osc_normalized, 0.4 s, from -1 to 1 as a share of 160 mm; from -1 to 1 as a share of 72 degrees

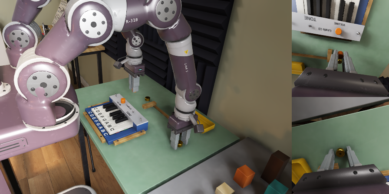R 453 -259 13, 0 0 -100, -100 0 0, 40. L 441 58 96, 0 0 -100, 1 100 0, 19. Base. Camera 16 -668 541, 48 71 -50, 84 -54 5

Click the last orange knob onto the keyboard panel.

[0.000, 0.000, 0.000, 0.000, 0.000, 0.000, 0.15, -0.282, -0.471, 0.078, 0.000, 0.000, 0.000, 1.00, 0.000, 0.000, 0.000]
